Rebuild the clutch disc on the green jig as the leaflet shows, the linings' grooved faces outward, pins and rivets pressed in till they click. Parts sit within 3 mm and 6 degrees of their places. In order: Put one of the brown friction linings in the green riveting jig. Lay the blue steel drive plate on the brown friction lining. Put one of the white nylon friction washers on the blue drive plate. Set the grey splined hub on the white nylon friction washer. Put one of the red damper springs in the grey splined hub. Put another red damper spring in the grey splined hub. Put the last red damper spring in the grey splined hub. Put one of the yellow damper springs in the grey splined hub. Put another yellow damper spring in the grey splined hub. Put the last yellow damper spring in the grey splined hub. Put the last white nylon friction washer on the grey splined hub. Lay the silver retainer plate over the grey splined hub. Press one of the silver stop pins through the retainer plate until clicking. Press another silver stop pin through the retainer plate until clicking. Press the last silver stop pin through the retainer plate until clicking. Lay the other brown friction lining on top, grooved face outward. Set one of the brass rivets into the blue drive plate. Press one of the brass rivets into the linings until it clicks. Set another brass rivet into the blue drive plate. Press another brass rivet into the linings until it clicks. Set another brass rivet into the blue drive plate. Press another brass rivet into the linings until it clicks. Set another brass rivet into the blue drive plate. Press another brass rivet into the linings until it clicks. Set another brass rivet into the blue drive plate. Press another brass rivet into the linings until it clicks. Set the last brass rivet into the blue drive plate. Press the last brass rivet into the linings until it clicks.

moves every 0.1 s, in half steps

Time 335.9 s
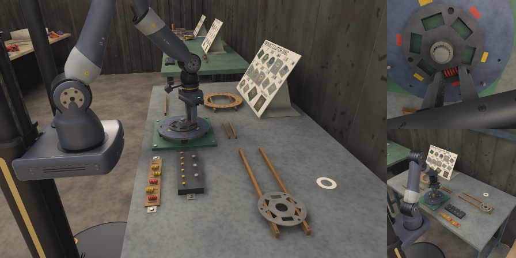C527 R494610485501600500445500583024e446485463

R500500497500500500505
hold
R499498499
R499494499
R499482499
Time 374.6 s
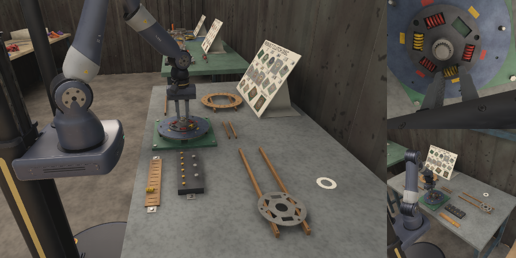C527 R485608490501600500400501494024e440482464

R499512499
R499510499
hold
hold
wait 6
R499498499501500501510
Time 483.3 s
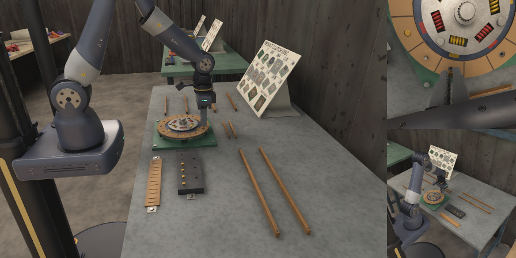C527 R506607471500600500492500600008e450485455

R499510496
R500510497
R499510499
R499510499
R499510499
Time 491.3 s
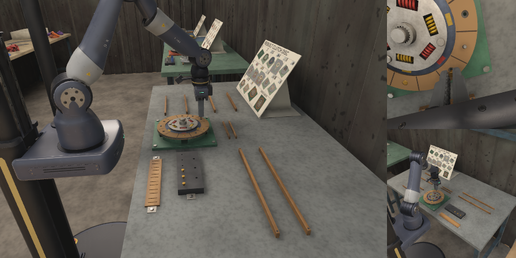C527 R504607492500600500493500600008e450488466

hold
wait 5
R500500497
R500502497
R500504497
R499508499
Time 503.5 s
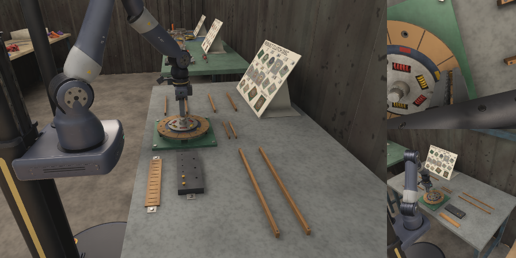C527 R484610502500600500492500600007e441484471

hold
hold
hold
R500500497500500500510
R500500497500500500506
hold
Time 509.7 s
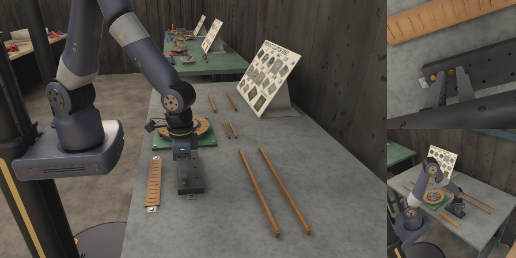C527 R489613401500600500492500600018e445484422

R500514500
hold
hold
R499500501500500500482
hold
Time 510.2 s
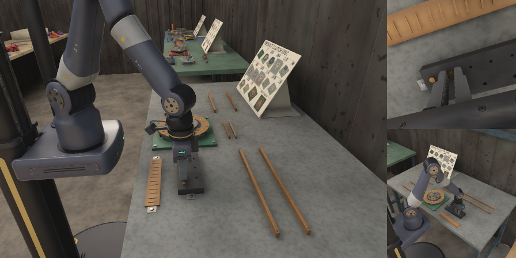C527 R489614401500600500492500600009e446485422

hold
hold
hold
hold
R499482499
R497464503
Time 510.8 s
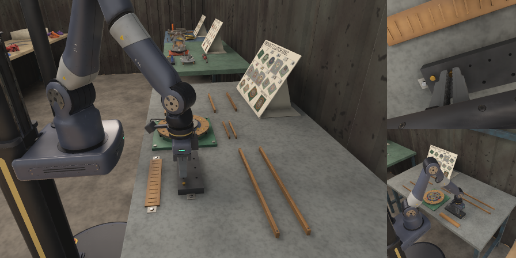C527 R489612401500600500492500600007e445484422

R493452524
R486450551
R480466579
R474488596
R471498604
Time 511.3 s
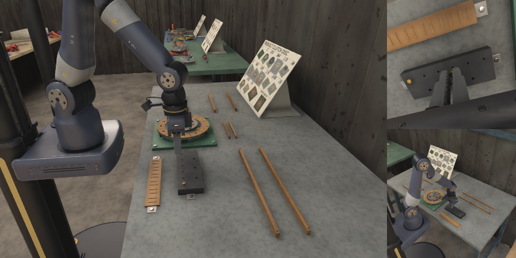C527 R484603420500600499492501600007e435477433

R471500604501500499500
R473502606
R473500606
R474500605
R471500604
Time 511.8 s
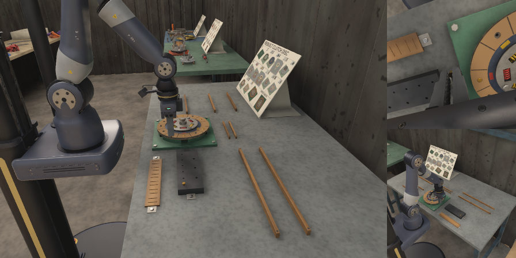C527 R477603449501600499492501600007e429475444

R473500603
R471500604
R473500606
R474500605
R475502600
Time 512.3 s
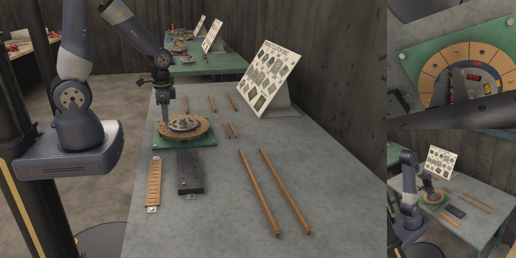C527 R469603478501600499492501600007e426475454

R477504590
R484514561
R491524531
R499518510
hold
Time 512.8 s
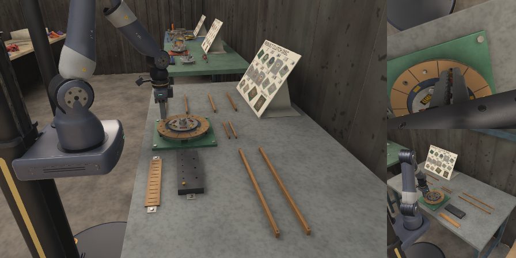C527 R466607489501600500492500600007e428477462

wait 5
R500500497
hold
hold
hold
hold
R500500500
R500504500
R500508500
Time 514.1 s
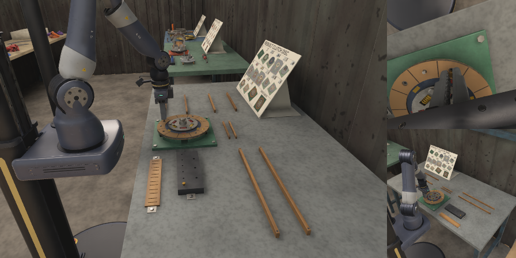C527 R466608489501600500492500600007e429477462

R500510500
R500510500
R500510497
R500508497
R499506499
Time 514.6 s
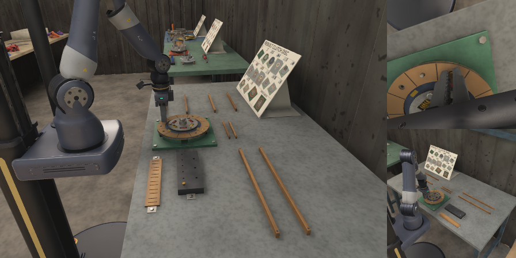C527 R466611489501600500492500600007e431478464

hold
hold
R501498499500500500510
R501498499500500500506
hold
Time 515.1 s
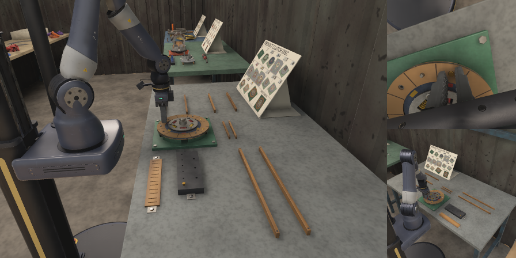C527 R467611489501600500492500600013e432478464

R499496499
R499490499500500500487
R499490499
hold
hold
hold
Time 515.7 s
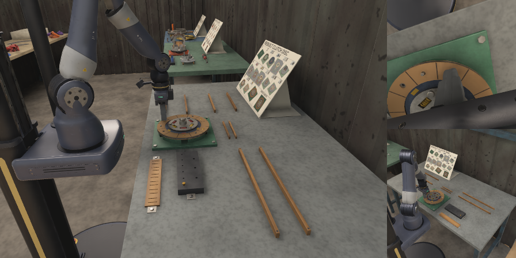C527 R466609489501600500492500600000e430478463

R500502497
R500508497
R499514499
R499516499
R499514499
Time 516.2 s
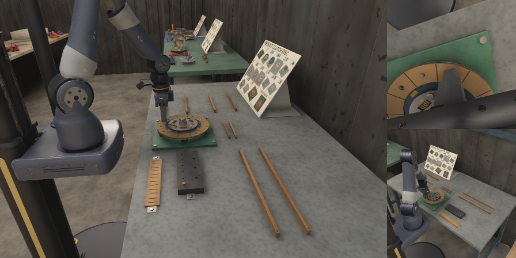C527 R466611489501600500492500600000e432478464

hold
hold
hold
R499496499
R500478494
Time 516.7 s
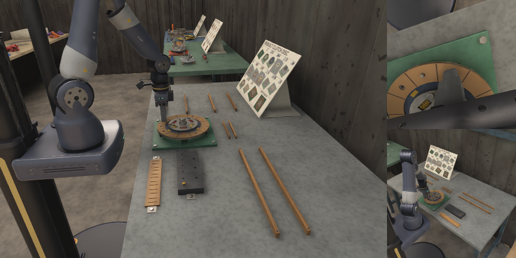C527 R466610489501600500492500600000e431478464

R506460475
R512454449
R517472424
R522490405500500500518
R525498397
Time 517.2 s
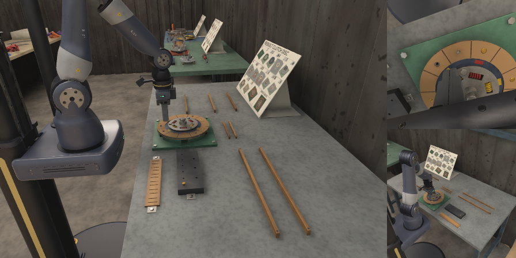C527 R471603471500600500492500600004e426474453

R525500394
R523502395
R525500394
R525500394
R526500393
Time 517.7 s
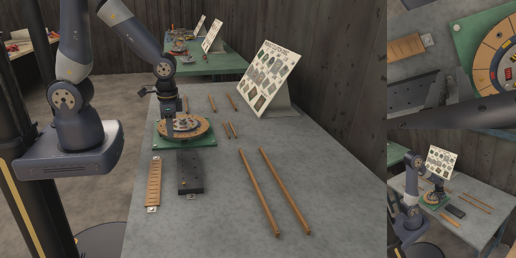C527 R478603442500600501492499600018e428474443

R525500394
R526500393
R526500393
R527500394
R526500393
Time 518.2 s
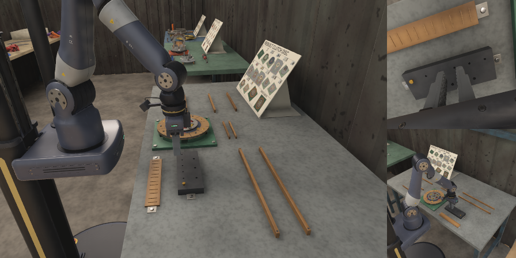C527 R484603416500600501492499600018e434477432

R525502397
R523512404
R520526418
R514534449
R506534480
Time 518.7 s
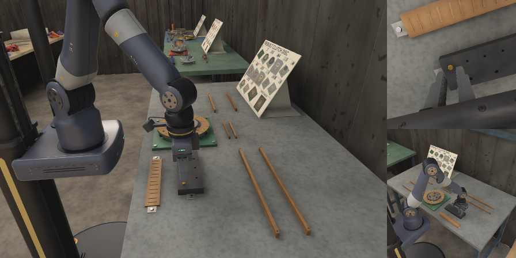C527 R490609393500600500492500600018e442483420

R501522496
hold
R499500501
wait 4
R499500501
hold
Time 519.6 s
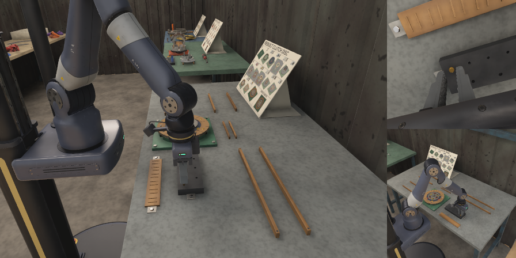C527 R490611393500600500492500600018e444485419

hold
hold
R500506500
R499512501
R499514501
R500514500
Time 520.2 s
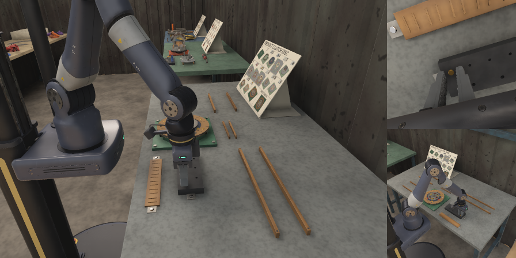C527 R490613393500600500492500600018e446486418

hold
R499502499
R497500500500500500482
hold
hold
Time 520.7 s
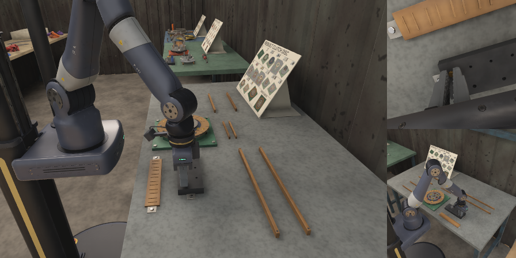C527 R490614393500600500492500600009e446486418

hold
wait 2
R500482500
R499464504
R491450523
R484448547
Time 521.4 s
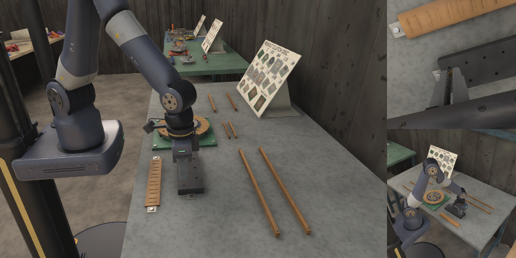C527 R489608395500600500492500600007e442483421

R477466573
R473488595
R470498603
R471500602
R470500603
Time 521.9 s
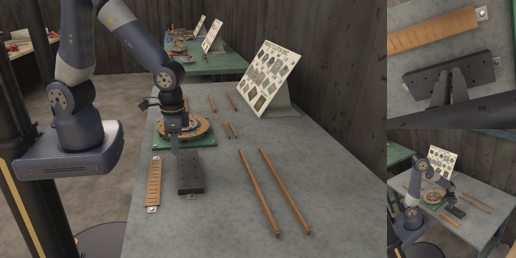C527 R482603420500600499492501600007e433476434

R470500603
R470500600
R470500600
R470500603
R470500603
